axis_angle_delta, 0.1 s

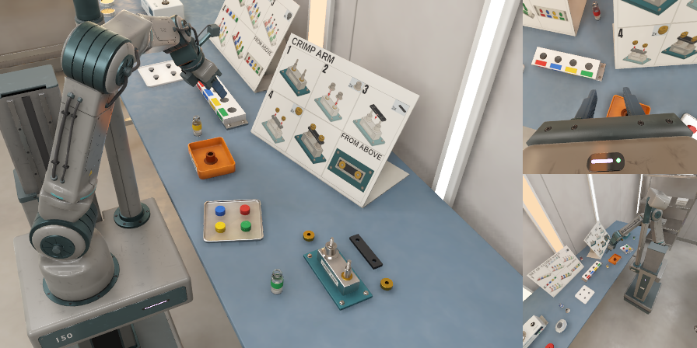R -226 441 184, -16 49 -86, 95 31 0, 46. Base. Camera 915 41 929, -69 32 -65, 42 91 0

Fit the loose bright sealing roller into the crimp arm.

position: -0.9 0.7 1.7; rotation: 0.79 0.30 0.53 0.9
base: 0.0 0.0 0.0
